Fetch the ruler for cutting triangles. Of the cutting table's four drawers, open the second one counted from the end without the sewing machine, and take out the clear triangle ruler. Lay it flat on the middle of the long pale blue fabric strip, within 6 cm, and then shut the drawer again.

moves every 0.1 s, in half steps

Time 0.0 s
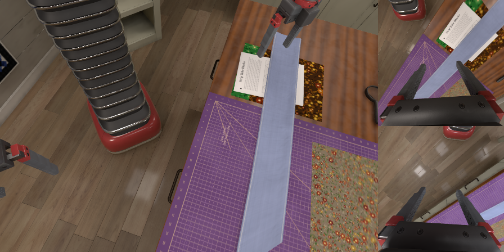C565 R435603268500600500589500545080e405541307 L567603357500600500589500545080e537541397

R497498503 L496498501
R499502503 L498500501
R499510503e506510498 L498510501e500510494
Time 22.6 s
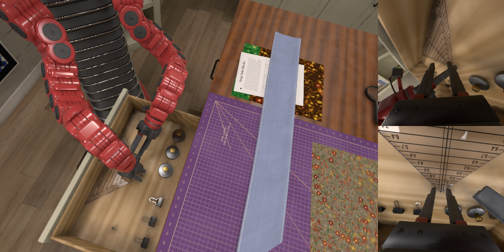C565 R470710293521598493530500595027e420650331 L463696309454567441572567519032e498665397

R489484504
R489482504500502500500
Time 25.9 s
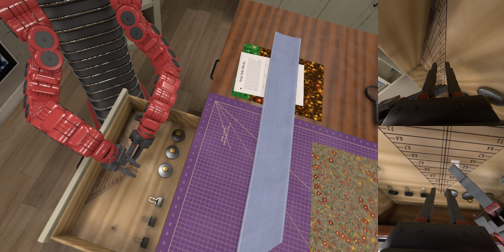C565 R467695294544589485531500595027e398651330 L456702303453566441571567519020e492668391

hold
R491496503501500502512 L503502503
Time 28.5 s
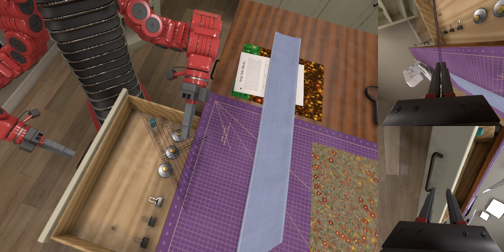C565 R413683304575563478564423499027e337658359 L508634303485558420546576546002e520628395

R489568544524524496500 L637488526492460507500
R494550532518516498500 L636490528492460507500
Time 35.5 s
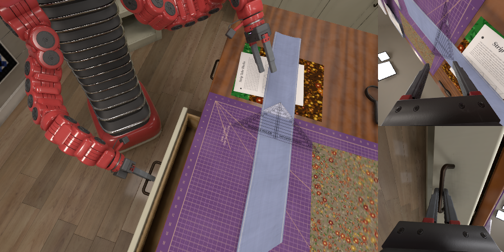C565 R483701287572566477562425480011e396664335 L579636366544562434484577562060e532627444

R564482478
R563482479
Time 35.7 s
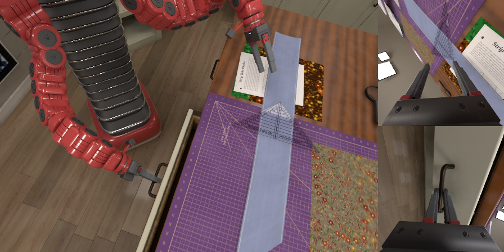C565 R489701286572566477562425480011e403663334 L579636366544562434484577562060e532627444

R561482480
R554482484
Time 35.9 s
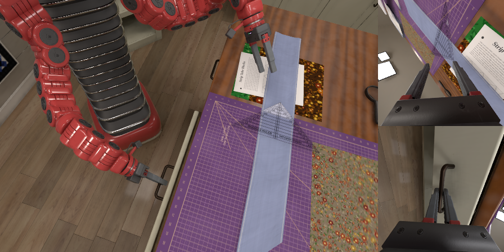C565 R494701284572566477562425480011e409662333 L579636366544562434484577562060e532627444

R547482484
R538482487
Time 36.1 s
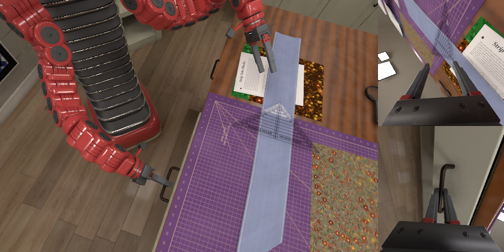C565 R499701282572566477562424480011e414661333 L579636366544562434484577562060e532627444

R536482488
R532482489
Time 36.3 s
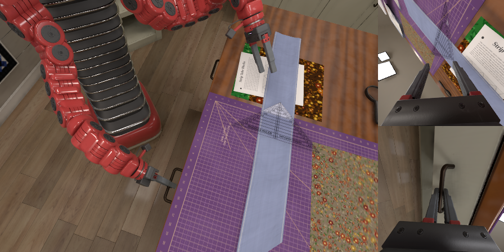C565 R502701281572566477562424480011e418660333 L579636366544562434484577562060e532627444

R528484490
R519488494
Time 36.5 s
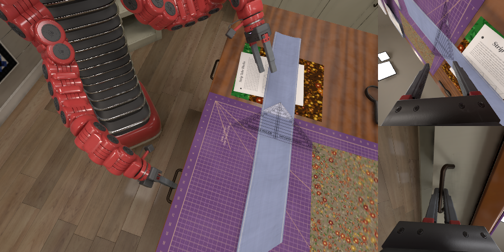C565 R504701281572566477562425480011e421659333 L579636366544562434484577562060e532627444

R506492498
hold
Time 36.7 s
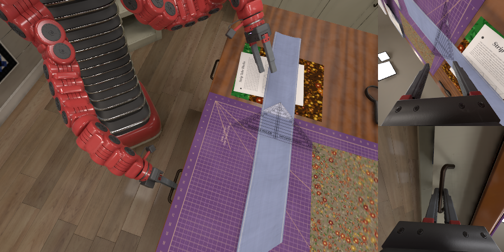C565 R505701280572565477562424480011e421659333 L579636366544562434484577562060e532627444

hold
R500492500499500498510
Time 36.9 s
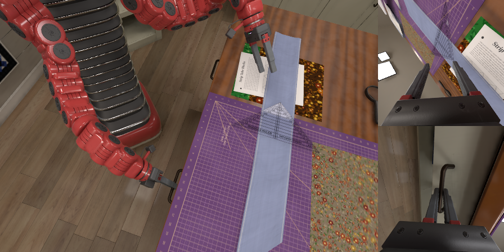C565 R505701280572565477562424480011e421659333 L579636366544562434484577562060e532627444

R500492500499500498508
hold
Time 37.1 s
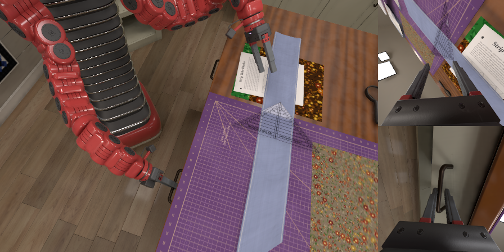C565 R506700280573565477562424481018e421659333 L579636366544562434484577562060e532627444

hold
R492496501
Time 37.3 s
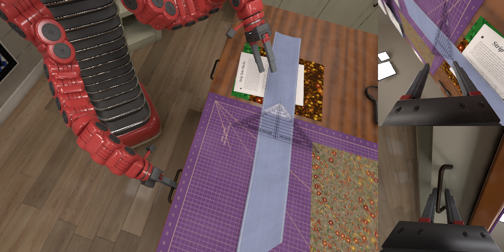C565 R506700280573564477561424481019e421659333 L579636366544562434484577561060e532627444

R477482506
R455464511500502500540
